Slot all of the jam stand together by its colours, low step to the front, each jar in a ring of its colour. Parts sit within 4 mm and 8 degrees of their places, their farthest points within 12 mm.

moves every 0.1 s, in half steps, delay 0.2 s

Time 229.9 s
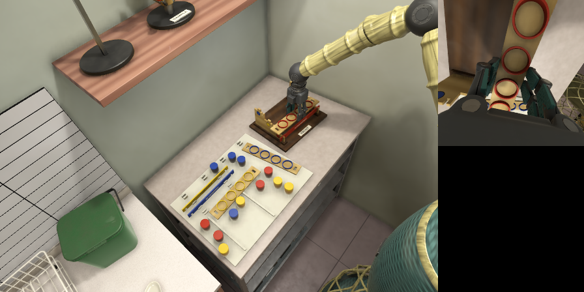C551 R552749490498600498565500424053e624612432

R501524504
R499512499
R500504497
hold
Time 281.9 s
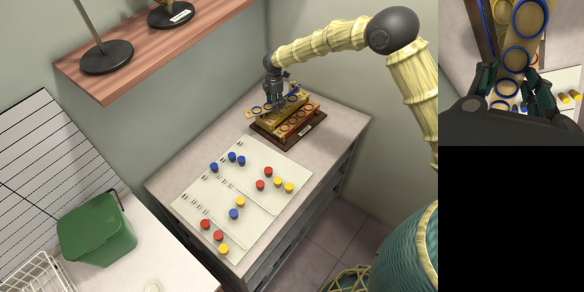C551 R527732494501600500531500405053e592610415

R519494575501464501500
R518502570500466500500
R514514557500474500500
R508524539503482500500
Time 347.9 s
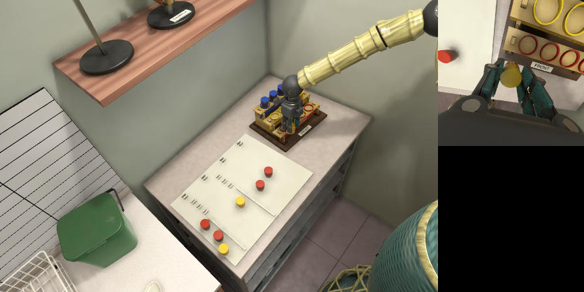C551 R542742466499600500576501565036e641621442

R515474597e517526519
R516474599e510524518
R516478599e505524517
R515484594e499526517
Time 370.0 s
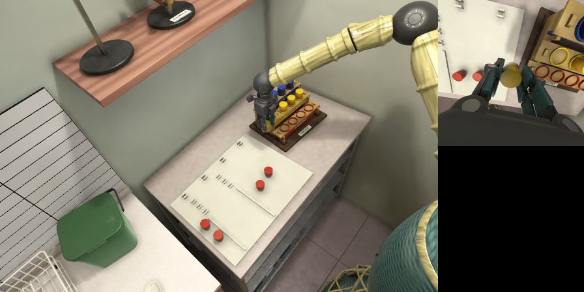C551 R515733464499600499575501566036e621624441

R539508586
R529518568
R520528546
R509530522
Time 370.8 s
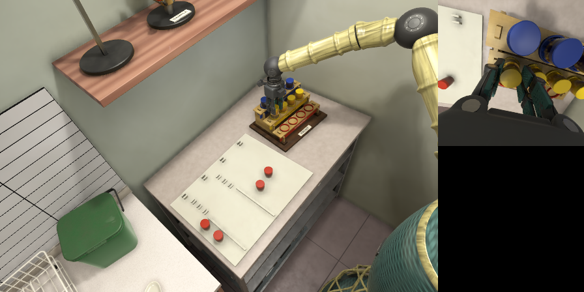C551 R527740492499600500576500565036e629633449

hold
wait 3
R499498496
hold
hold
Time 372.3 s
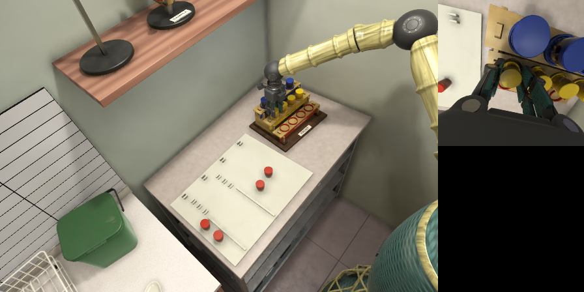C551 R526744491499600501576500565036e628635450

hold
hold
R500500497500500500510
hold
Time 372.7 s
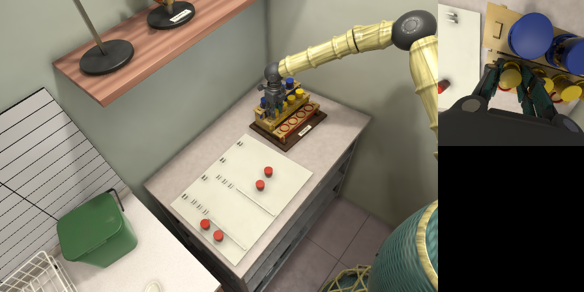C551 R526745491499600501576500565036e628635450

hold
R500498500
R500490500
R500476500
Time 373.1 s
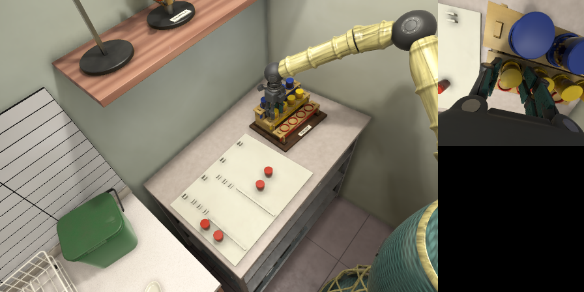C551 R526745491499600501576500565046e628635450

R498456489
R492440470
R484444444e508466479
R480472418
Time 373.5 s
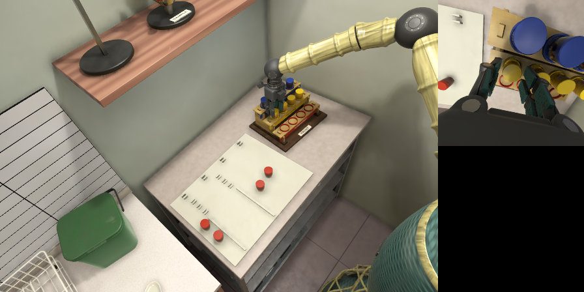C551 R526739489499600501576501565046e629633449

R478498404
R477512400e480476478
R475518401497498500510
R477524403
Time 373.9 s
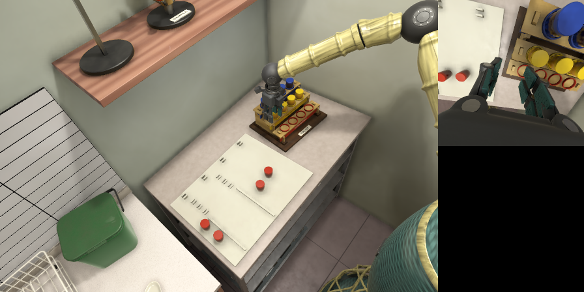C551 R522734471499600501576500565046e628625444

R478526404
R478528404e461482478
R478528404e459488478
R479532405e453490478
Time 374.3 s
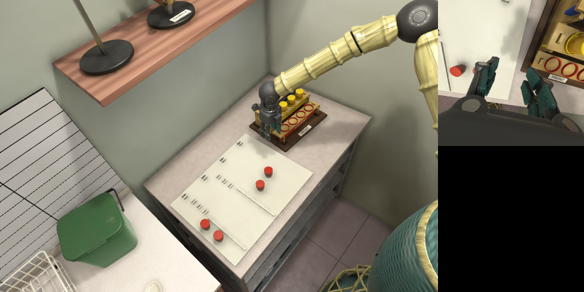C551 R517739450499600500576500566056e621620438

R479540411e449496479
R480548421e444502480
R486554437e448510485
R491554460e458514492
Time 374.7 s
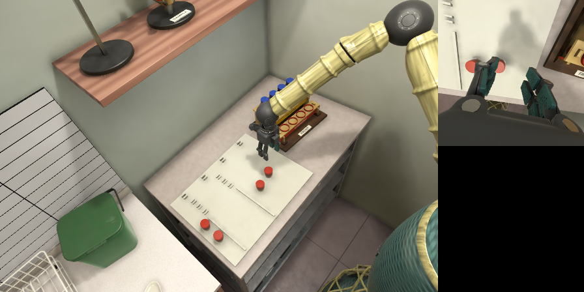C551 R513747430499600500576500565056e611617433

R497546481e469516501
R499532493e481514503
R499516499e491508502
R501508499500500500500e497504503
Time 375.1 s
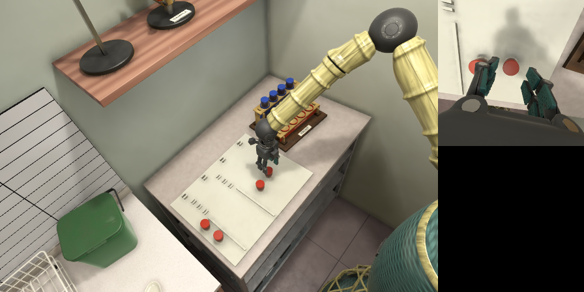C551 R511758423500600500576500565056e601620431

hold
hold
hold
hold
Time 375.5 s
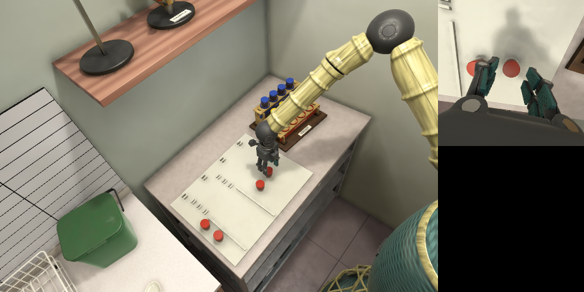C551 R511760423499600500576500565056e600621431

R500508500
R500520500
R500532500
R497536500
R499532499
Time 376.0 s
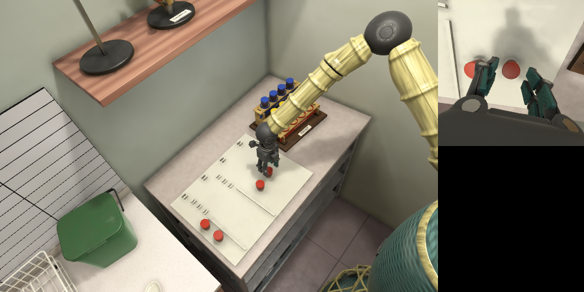C551 R511763423500600500576500565056e599622431

R500526500
R500514500e497510506
hold
hold
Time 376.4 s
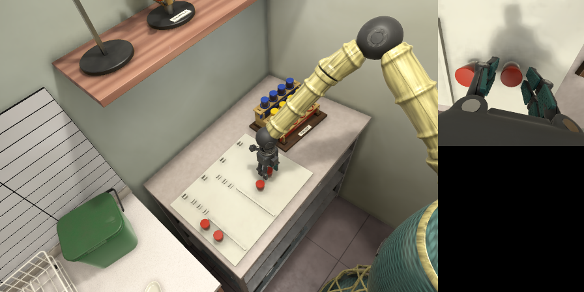C551 R511770423500600500576500565056e594625431

R501498499500500500477
hold
hold
hold
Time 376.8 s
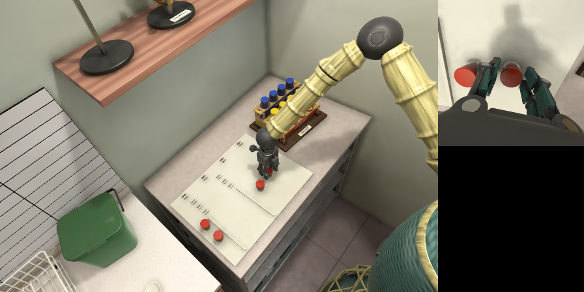C551 R511770423499600500576500565040e595626432

R500496500
R500482500500500500496
R501462501
R512438516
R526424535e569472511
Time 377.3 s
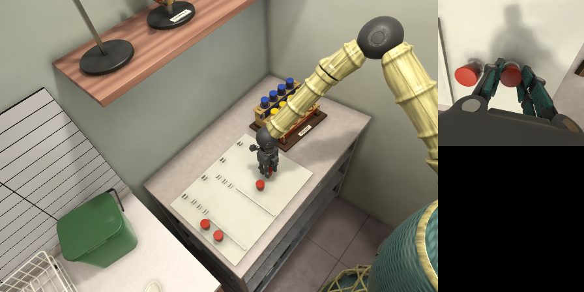C551 R511768423500600500576500565036e596625432

R542430559e585482523
R553448574e588492526
R558464582e584500527
R559472584e581504527
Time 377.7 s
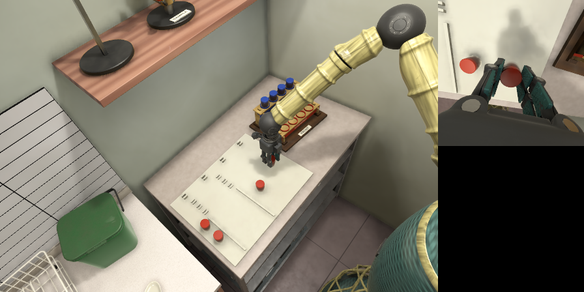C551 R516754430499600500576501565036e610619434

R561480585e577510525
R562484587e574514522
R563488588e570516521
R563488588e568516519
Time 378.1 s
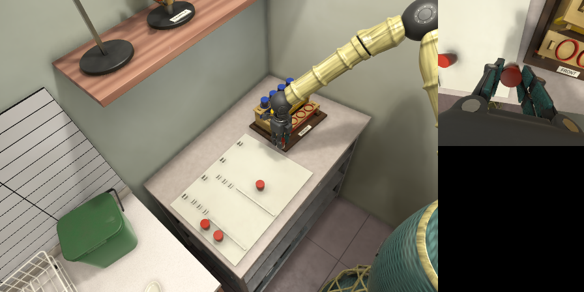C551 R529747449499600499576501566036e628620440

R562488587e564518517
R562488587e561520517
R562490587e559522514
R562488587e555522513
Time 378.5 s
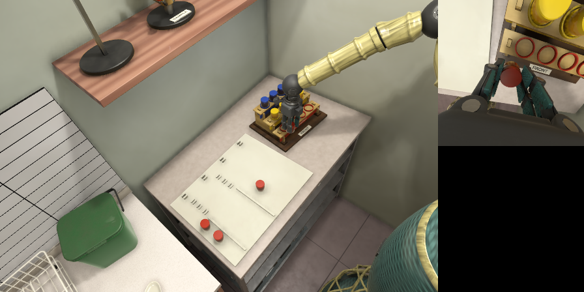C551 R543745468499600499576501566036e644624445

R562488587e552524513
R561490585e548524511
R561496585e542526511
R557502581e535528512
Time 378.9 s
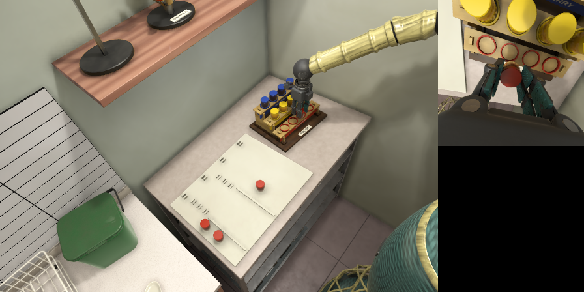C551 R557742488499600499576501566036e657630448

R545516565e522526512
R532528544e509524513
R514530522e501516510
R504524504e495510507
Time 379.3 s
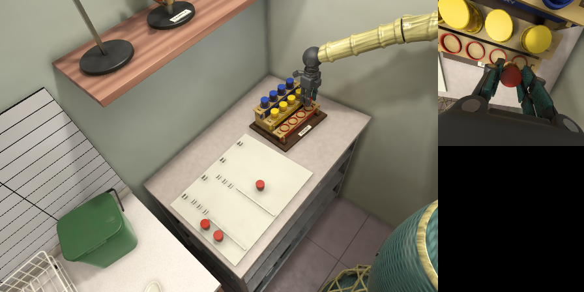C551 R569744505499600499576501566036e665636451

R500512497e497504503
R499504496e499502501
R499502499e499502501
R499500499
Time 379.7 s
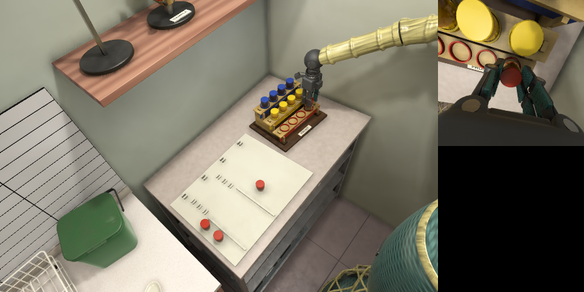C551 R572749509499600500576501566036e665639453

hold
hold
R499502499
R500508500501502499500
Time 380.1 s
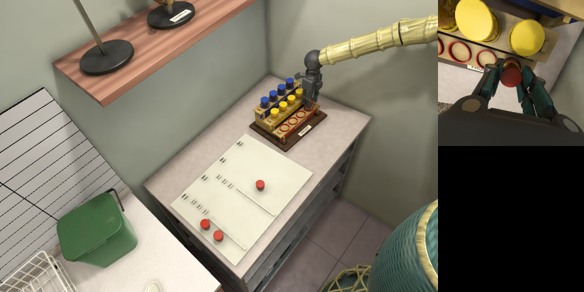C551 R572749508499600500576501565036e665639453

R500514500
R499516499
R500514497
R500508497
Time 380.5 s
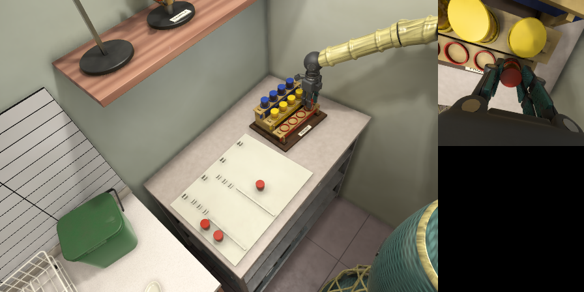C551 R572752509500600501576500565036e664639453

R499504499
hold
hold
R499498499500500500511
hold
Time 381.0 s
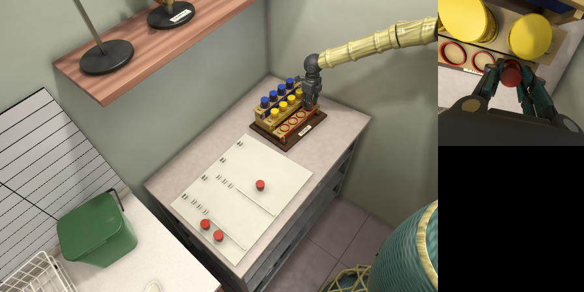C551 R572754509500600501576500565036e663640454

hold
hold
R500496497
R500484497
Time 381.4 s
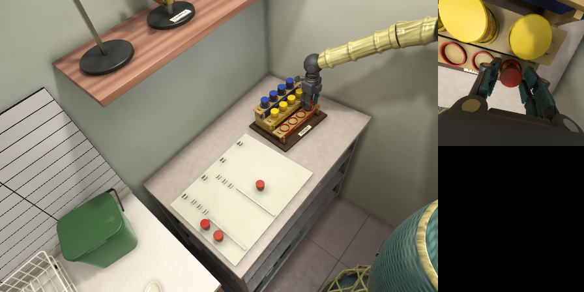C551 R571754509500600500576500565047e663640454

R496466496e513492494
R483450478
R470448455
R454464434
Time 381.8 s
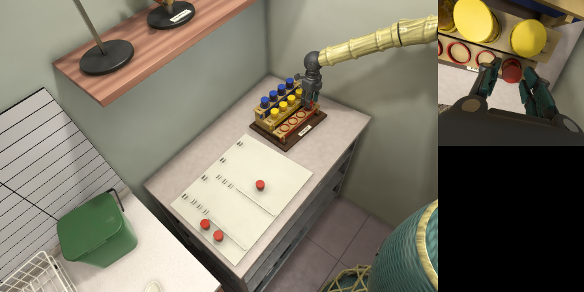C551 R571749508499600501576500565047e664639453

R443484419500500500509e468470486
R439498415e462476488
R439504415e455476489
R439506415e450476489
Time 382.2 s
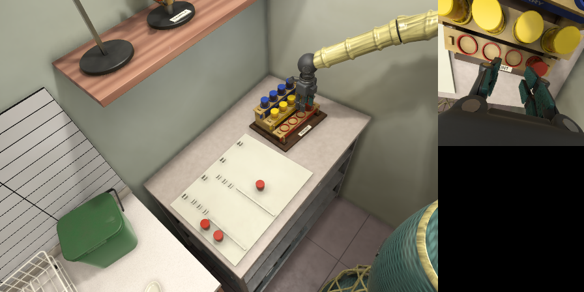C551 R560743493500600501576500565051e660632449

R439508412e445478487
R439508412e444478486
R441506413e443480484
R439506415e441480483
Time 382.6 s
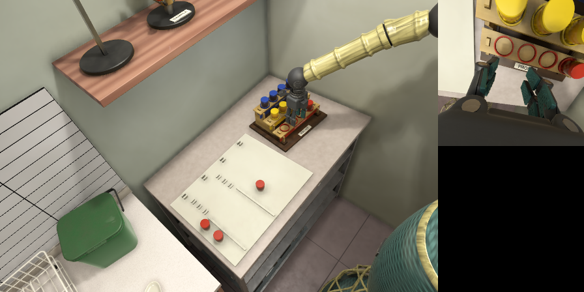C551 R547745474500600501576500565056e649626446

R439506415e437482481
R439506415e436484480
R441506413e433486477
R439506415e432486475
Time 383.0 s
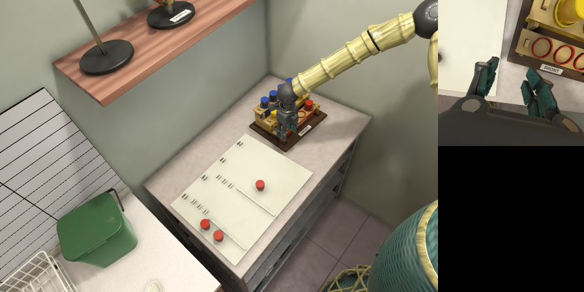C551 R534746455500600501576500565056e635621442

R441506416e431488474
R439508415e429490472
R439508415e429492469
R439508415e430494467
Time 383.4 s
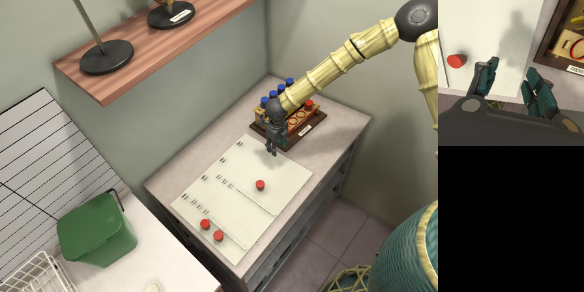C551 R521748436500600501576500565056e619618436

R441510413e428496465
R445516418e428500465
R447522426e432506467
R459532443
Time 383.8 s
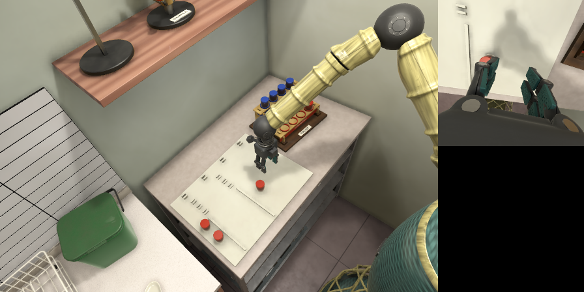C551 R508750417500600501576500565056e603616428

R472536460
R487532482
R496524496
R501514499
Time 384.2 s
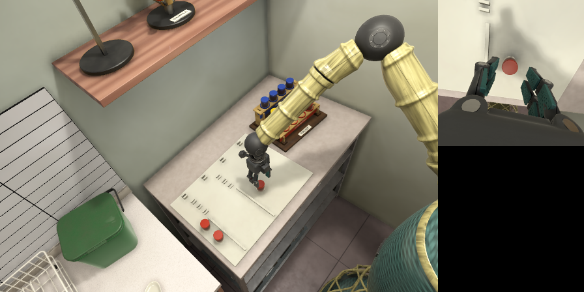C551 R500757406500600500576500565056e589618421

hold
R500500500
hold
hold
hold
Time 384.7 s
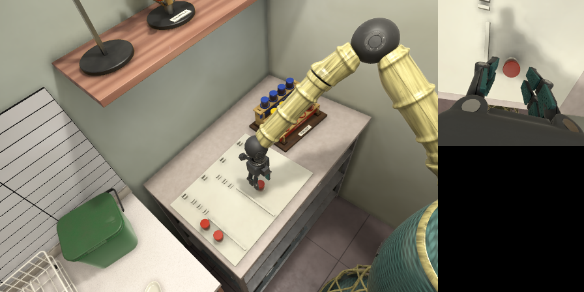C551 R500760406500600500576500565056e586620421

hold
hold
R501500501
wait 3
R500508500500498500500
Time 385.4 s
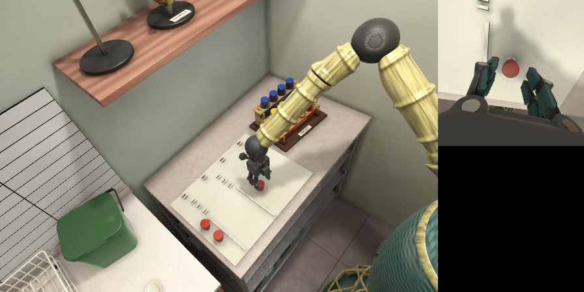C551 R500760406500600500576500565056e587620421

R500520500
R500532500e487518509
R500538500
R501534499
R500524500
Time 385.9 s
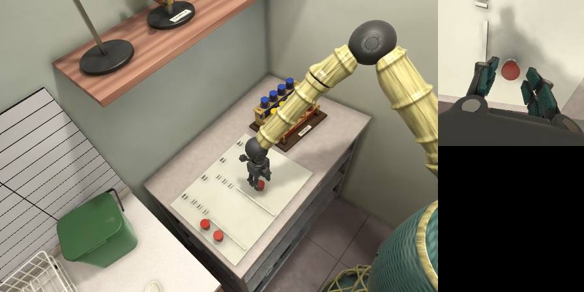C551 R500764406500600500576500565056e585622422

R501512499
hold
R500500500
R500500500500500500477
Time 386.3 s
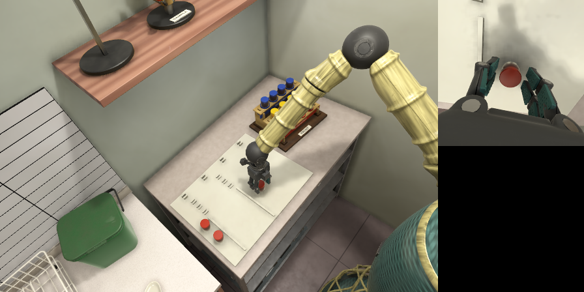C551 R500770406500600500576500565056e582625422

hold
hold
hold
R499496499
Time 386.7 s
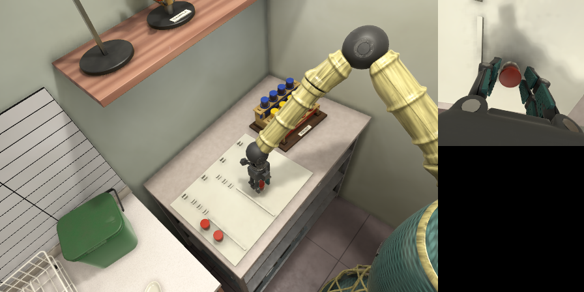C551 R500770406500600500576500565038e582625422

R500482500
R503462506500500500495
R517442525
R533432548e576474528
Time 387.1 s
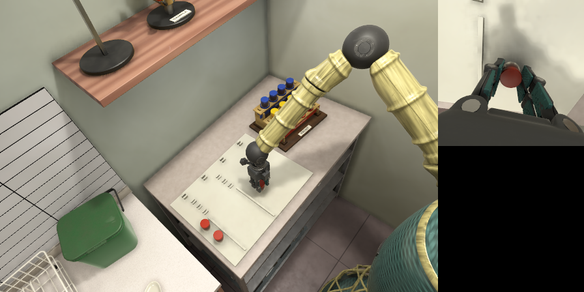C551 R500769406500600500576500565036e582624422

R547440570e590484540
R555458585e587490540
R559472589e583498538
R558478588e579502537
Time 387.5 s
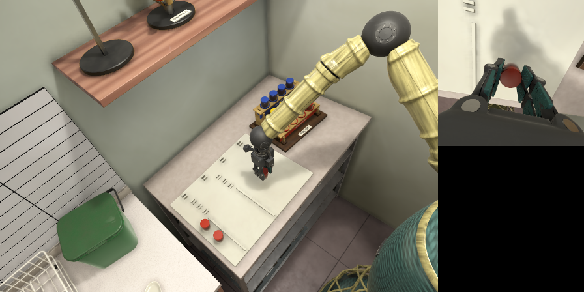C551 R507756416499600500576500565036e597619427

R559482589e576506534
R559482592e576508531
R562484592e575512529
R560484591e572512526
